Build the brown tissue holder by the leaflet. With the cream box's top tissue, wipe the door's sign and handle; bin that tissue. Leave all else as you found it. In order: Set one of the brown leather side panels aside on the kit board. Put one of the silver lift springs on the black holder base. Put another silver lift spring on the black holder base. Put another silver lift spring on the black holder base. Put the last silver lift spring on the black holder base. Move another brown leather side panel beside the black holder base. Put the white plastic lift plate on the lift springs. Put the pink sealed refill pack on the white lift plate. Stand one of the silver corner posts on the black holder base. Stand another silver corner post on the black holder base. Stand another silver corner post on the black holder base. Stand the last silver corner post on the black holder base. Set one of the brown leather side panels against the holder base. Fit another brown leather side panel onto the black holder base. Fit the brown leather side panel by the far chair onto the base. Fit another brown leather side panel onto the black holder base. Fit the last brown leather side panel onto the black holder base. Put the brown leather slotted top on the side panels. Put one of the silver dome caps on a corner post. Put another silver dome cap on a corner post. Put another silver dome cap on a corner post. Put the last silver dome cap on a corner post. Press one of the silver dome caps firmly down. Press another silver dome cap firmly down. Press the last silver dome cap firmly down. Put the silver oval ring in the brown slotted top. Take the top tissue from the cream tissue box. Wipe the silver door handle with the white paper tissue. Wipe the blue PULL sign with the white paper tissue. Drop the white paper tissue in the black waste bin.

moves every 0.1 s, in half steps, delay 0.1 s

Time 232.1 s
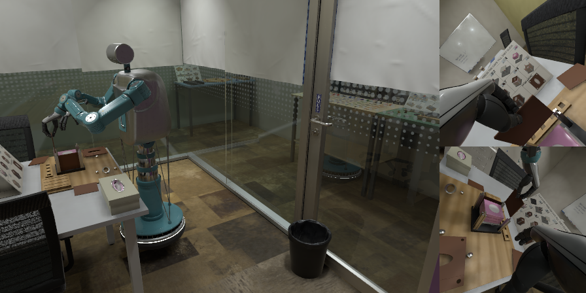C520 R252644753500600500473500404096t515480619i521613620m504613621e287623835 L257637683495600493590507542000t515461624i520447625m505448626e336612651

L500514500
L500512500
L500512500
L500510500i500510496m500509495
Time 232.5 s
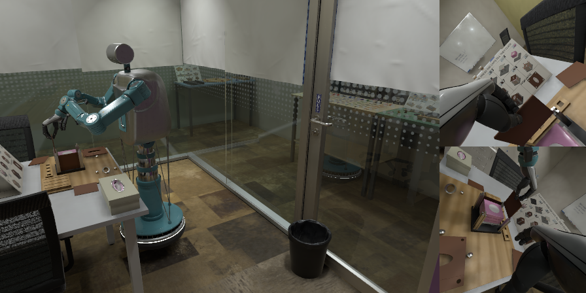C520 R252644753500600500473500404096t515480619i521613620m504613621e287623835 L257640683495600494590507542000t515461624i520447625m505448626e337613651

L502508500
hold
L500500500
hold
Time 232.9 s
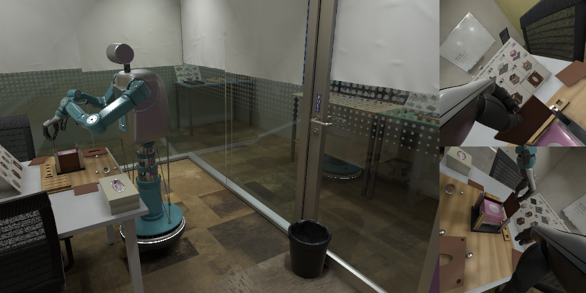C520 R252644753500600500473500404096t515480619i521613620m504613621e287623835 L257641683495600493590507542000t516461624i522447625m505448626e337614651

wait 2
L500516500
L500532500
L500542498
L500540498
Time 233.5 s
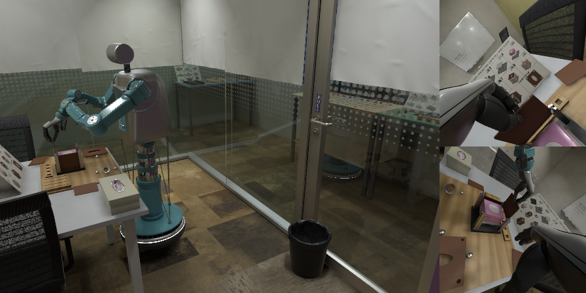C520 R252644753500600500473500404096t515480619i521613620m504613621e287623835 L257646683495600494590507542000t516461624i522447625m505448626e338616652

L500540498
L500540500502500500500
L500540500
L500540500e508510502
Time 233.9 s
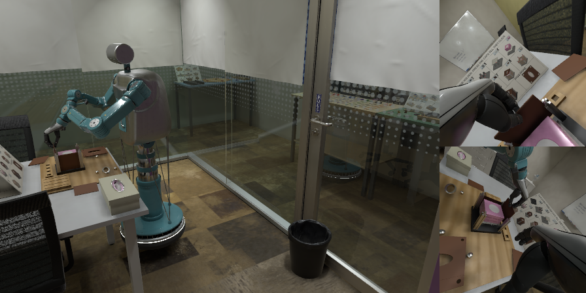C520 R252644753500600500473500404096t515480619i521613620m504613621e287623835 L257654683495600494590507542000t516461624i522447625m505448626e341620653

L500540500
L500536500
L500522500
hold
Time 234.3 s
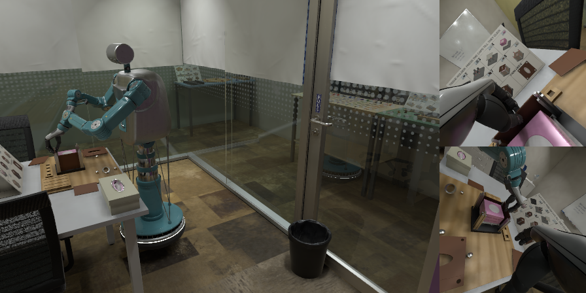C520 R252644753500600500473500404096t515480619i521613620m504613621e287623835 L257662683495600494590507542000t516461624i522447625m505448626e342621653

hold
hold
Lt500491497i499505498m500505497
Lt500499500i500501500m500501500
Lt500501500i500499500m500499500
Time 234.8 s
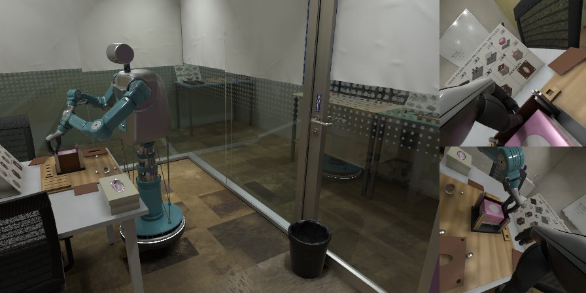C520 R252644753500600500473500404096t515480619i521613620m504613621e288623835 L257663683495600494590507542000t516462624i521447625m505448626e342622654

Lt500501500i500498500m500498500
Lt500502499i500498499m500498499
Lt500502500i500497500m500497500
Lt500506500i500494500m500491500
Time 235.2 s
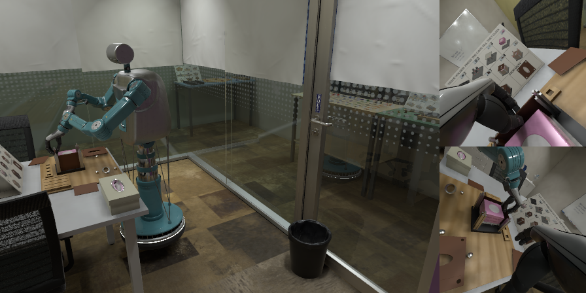C520 R252644753500600500473500404096t515480619i521613620m504613621e288623835 L257663683495600494590507542004t516464624i522445625m505446626e342622654

hold
Lt500503500i500496500
hold
hold
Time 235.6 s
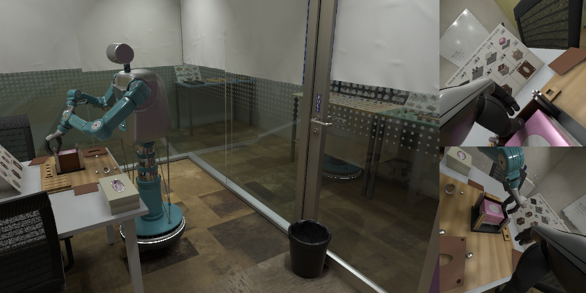C520 R252644753500600500473500404096t515480619i521613620m504613621e288623835 L257662683495600494590507542016t516469624i522438625m505437626e342622653

Lm499500499
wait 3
L500474500
L502446500
L504424498
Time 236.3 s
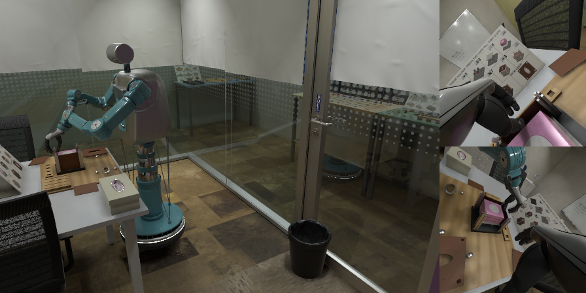C520 R252644753500600500473500404096t515480619i521613620m504613621e288623835 L257659683495600494590507542016t516469624i522438625m504437625e342621653

L509424489
L532458468e518484461
L557498447502500498500e553502443
L571528436504498498500e577516440
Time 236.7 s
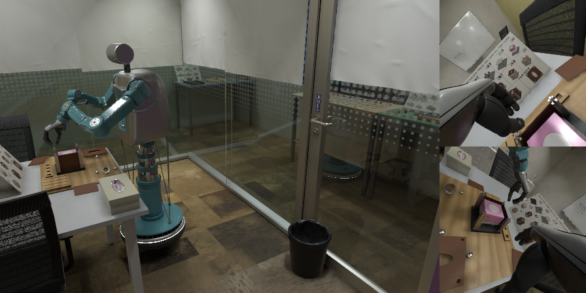C520 R252644753500600500473500404096t515480619i521613620m504613621e287623835 L262647678495600494590507542016t516469624i522438625m504437625e342617648

L572540434504498500500e587516445
L572546434504498500500e591512449
L570544434
L570544434504500498500
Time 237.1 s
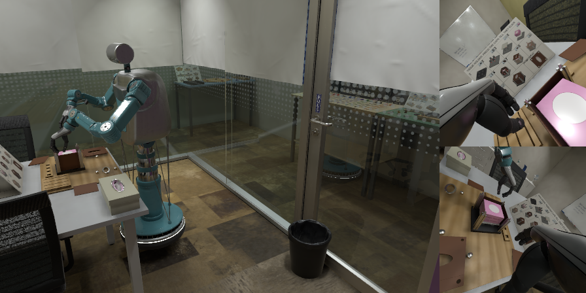C520 R252644753500600500473500404096t515480619i521613620m504613621e288623835 L279657663495600497590505543016t516469624i522438625m504437625e365620634

L572544434504498498500
L572546434504498500500
L572544434504498500500
L572544434504500498500
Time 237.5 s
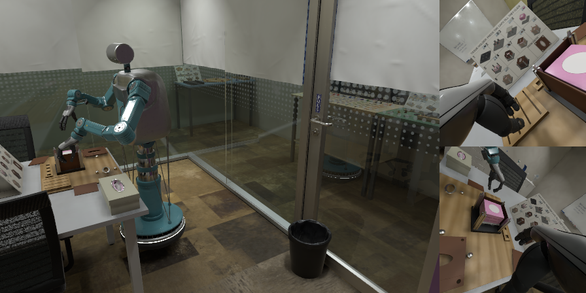C520 R252644753500600500473500404096t515480619i521613620m504613621e288623835 L293665650496600500590504544016t516469624i522438625m504437625e380619628

L572544434504500498500e583462475
L572544434504498500500e577458480
L570544434504498500500
L571542436504498500500
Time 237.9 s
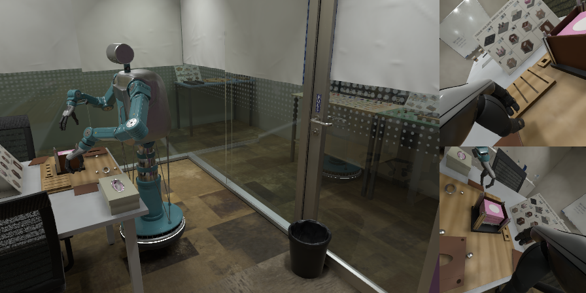C520 R252644753500600500473500404096t515480619i521613620m504613621e288623835 L308675637496600503589502545016t516469624i522438625m504437625e398612624

L567542438504498500500
L553538451
L538534464
L519520481
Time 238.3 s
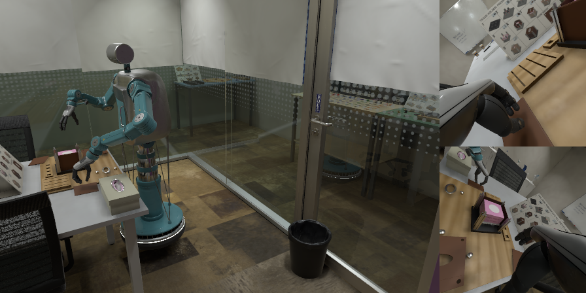C520 R252644753500600500473500404096t515480619i521613620m504613621e287623835 L322684624496600505589501546016t516469624i522438625m504437625e410604622

hold
L500500500
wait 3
L500500502
L500500502502500500500
hold
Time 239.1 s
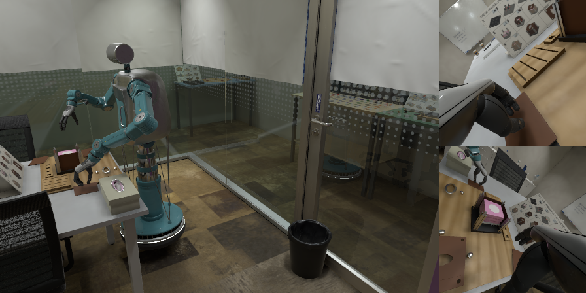C520 R252644753500600500473500404096t515480619i521613620m504613621e287623835 L322685624496600505589501546016t516469624i522438625m504437625e411604623

hold
hold
L498500500t499502501i500496501m500500501
Lt499517503i500478501m500488502
Lt499541498i500459497m500465499
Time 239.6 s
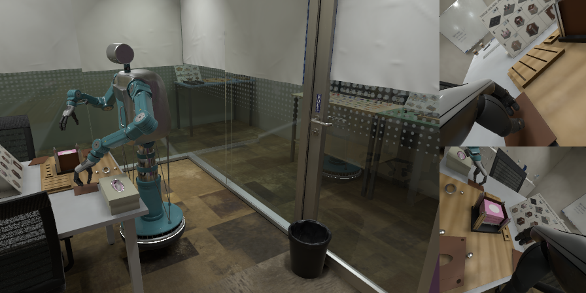C520 R252644753500600500473500404096t515480619i521613620m504613621e287623835 L322685624496600506589501546019t515471625i522436626m504437625e411604622

Lt500556487i499447487m500446490
Lt498548482i499456483m500447483
Lt500530483
Li500487491m500484490
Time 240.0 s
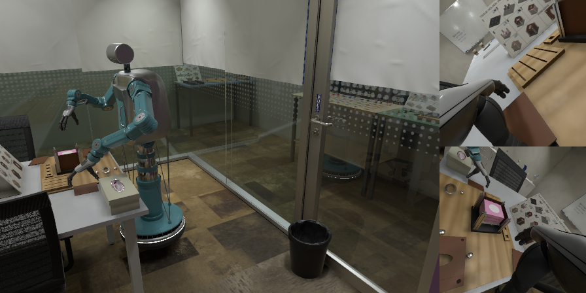C520 R252644753500600500473500404096t515480619i521613620m504613621e287623835 L322685624496600506589501546096t514531611i521376611m504375613e410604622

Lt501505495
hold
Lt500494506i500506505m501507506
Lt500488510i500511510m501512510
